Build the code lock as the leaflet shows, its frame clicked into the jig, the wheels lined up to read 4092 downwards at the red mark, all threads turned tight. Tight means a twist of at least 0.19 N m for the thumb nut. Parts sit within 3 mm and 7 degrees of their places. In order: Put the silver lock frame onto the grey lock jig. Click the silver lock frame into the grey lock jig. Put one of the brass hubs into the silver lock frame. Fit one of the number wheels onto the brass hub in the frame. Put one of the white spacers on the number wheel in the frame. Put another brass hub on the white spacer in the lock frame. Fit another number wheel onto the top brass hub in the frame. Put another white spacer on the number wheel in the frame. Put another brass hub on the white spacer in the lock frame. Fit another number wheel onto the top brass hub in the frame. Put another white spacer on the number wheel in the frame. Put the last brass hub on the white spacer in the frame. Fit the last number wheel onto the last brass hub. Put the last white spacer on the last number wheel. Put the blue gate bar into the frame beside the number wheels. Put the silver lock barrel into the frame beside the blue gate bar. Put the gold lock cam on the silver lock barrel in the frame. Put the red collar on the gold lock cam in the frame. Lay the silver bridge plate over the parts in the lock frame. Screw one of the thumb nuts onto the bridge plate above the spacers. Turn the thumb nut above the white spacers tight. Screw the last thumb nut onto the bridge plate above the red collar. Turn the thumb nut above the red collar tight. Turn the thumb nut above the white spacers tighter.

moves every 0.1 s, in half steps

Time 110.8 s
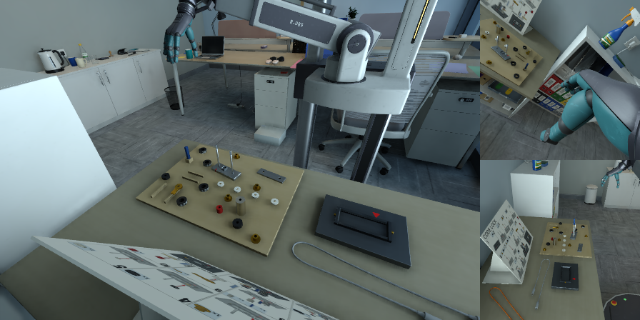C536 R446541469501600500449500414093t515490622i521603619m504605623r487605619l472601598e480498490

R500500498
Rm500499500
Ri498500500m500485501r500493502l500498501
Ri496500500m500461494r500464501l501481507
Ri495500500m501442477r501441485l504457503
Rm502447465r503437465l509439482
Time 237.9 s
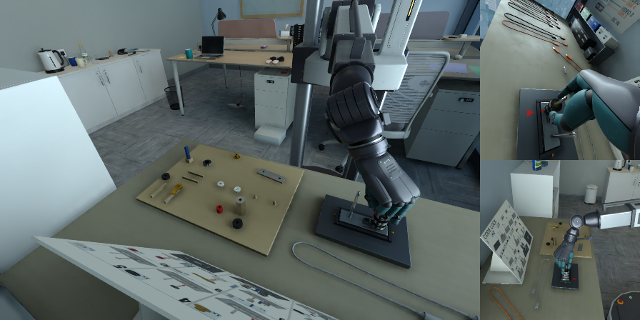C536 R570594326508599506547502412013t515525622i515572623m507533575r492529569l483530561e557540369

Rt500498500m500502506r499500505l500501505
Rm500502505r500500505
Rm500501503r500501503l500501502
Rm500501503r500501503l500501502
Rm500501503r499502504l500501506
Rm500501503
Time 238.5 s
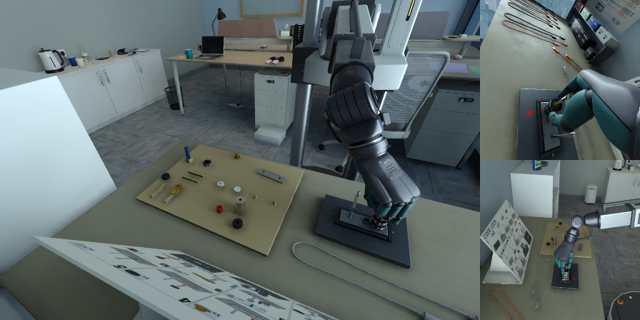C536 R570594326508599506547502412016t515523622i515572623m507536583r492530576l482532566e557540369

Rm500501504r500501502
hold
hold
R498480500
R498458500
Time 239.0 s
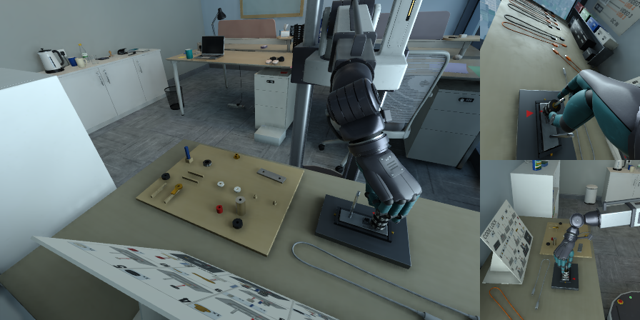C536 R570591326508599506547502412016t515523622i515572623m507537587r491531579l482532570e557538369

R498436500
R488428503t500501500i500497499
R453456520500504500500i500495500
R417496537500508500500t500506499i500491499m500499498r500500497l500500499
R391520547500510500500t500502500i500499500m499500500r500500499l500500501
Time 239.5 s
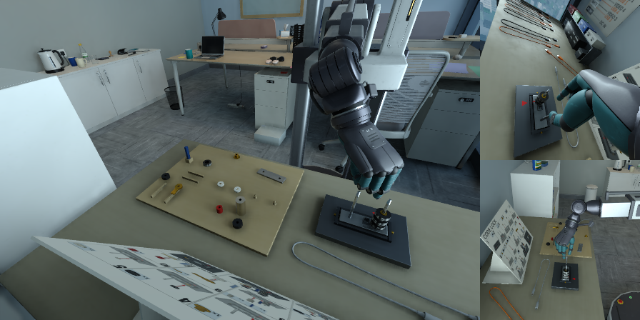C536 R558581331508600506544501410010t515526621i515566623m507536586r492531578l482532569e550528373

R380528551500510500500t500504500i500498500
R374530554500510500500t500499501i500504501m500500501
R376530554500512500500
R376530556500512502500
R376528554500512502500
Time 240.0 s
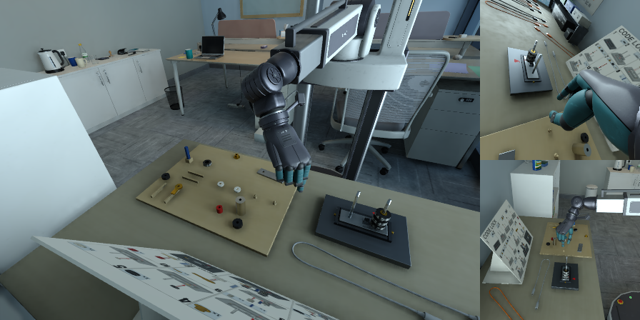C536 R524589346509600504534500406011t515526622i515569623m506536587r492531578l482532570e524535387

R374530554500512502500
R376530554502512502500
R384528551502510502500
R399526544500508502500
R436530527500506502500
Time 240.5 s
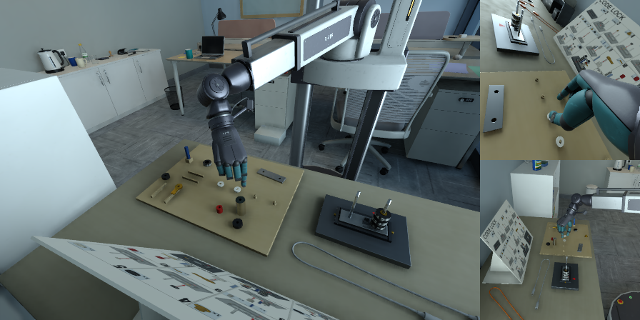C536 R494597359509600502525500403012t515526622i515569623m506536587r492531578l482532570e498542400

R471530510
R490520501
hold
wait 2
R500500500
hold
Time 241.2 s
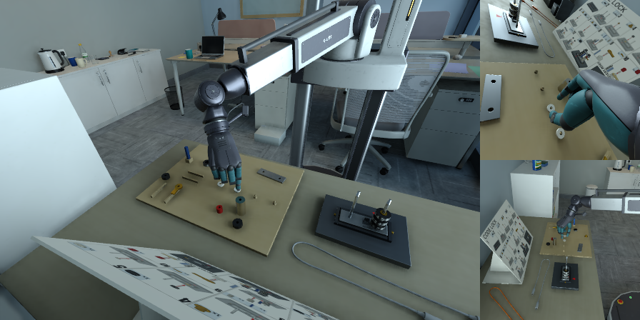C536 R492600360509600503524501403012t515526622i515569623m506536587r492531578l482532570e496545401

R502500500
hold
hold
hold
R500514498
R500528498t500503500i500496500
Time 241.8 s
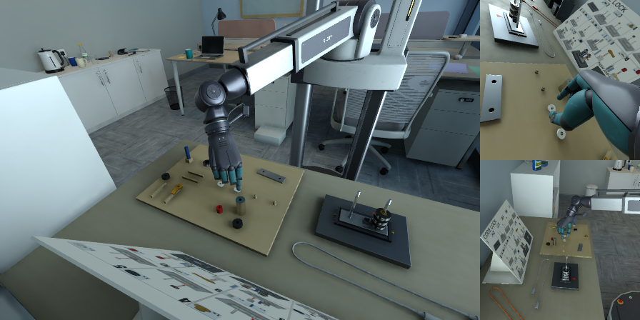C536 R493602360509600503524501403012t515526622i515569623m506536587r492531578l482532570e496546401

R498532500t500506500i500493499
R498528500
R500518500t500505500
R500506498t500505500i500499500
Rt500503499i500502500
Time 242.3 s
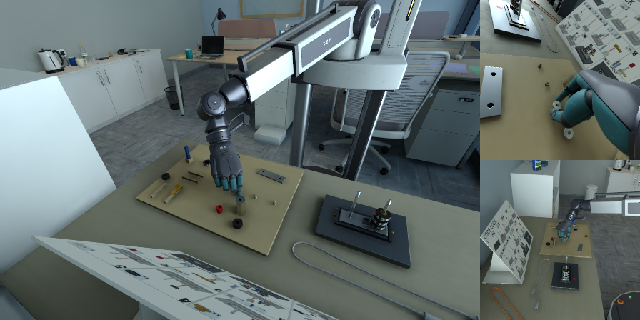C536 R493607360509600503524501403003t515531623i516563622m506536587r492531578l482532570e496551401

Rt500506497i500497499m500499497r500499496l501500498
Ri501495499m500498496l501499496
Rt500506499i501493499m500498496r500499496
Rt501506499m500498496r500499496l501499496
Rm500498496r500499496l501499496
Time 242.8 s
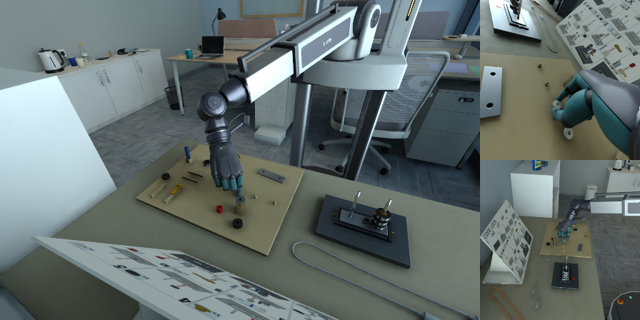C536 R492607360509600503524501403000t515534622i516563622m506534583r492530574l483531566e496551401

Rt501507498i501493498m500498496r500499496
Ri501494499m500499496r500499496l501500497
Rm500499496r500499496
hold
Rm500500497r500500497l501501499
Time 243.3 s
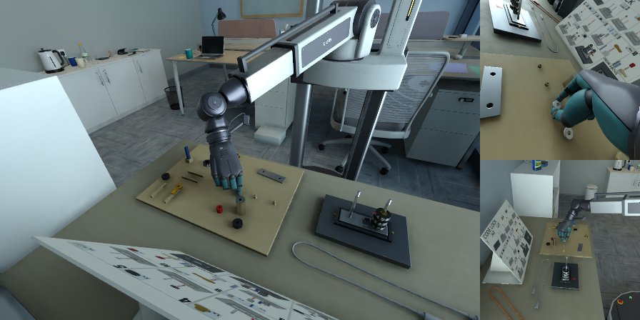C536 R492607360509600503524501403000t515534622i516562622m507532577r492529570l483530561e496551401

hold
Rt502508498i501493499m500501498r500500497l501501499
Rm500501498r500500497
hold
Ri500494499r500500497
hold
